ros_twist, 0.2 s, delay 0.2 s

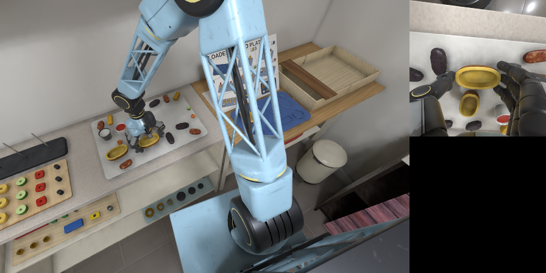R 551 250 45, 1 0 -100, -19 98 0, 95, tips 0 -60 176, 30 49 178, 0 59 178, -30 50 178. Camera 8 179 762, 54 -20 -82, -35 -94 0

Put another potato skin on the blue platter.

twist: {linear: {x: -0.003, y: -0.182, z: 0.086}, angular: {x: 0.01, y: 0.01, z: -0.50}}
gripper: {position: 0.079}
thumb: {thumb_x: 0.000, thumb_y: 0.000, thumb_z: 0.000}
index: {index_x: 0.000, index_y: -0.005, index_z: 0.000}
middle: {middle_x: 0.000, middle_y: -0.017, middle_z: 0.000}
ring: {ring_x: 0.000, ring_y: -0.011, ring_z: 0.000}
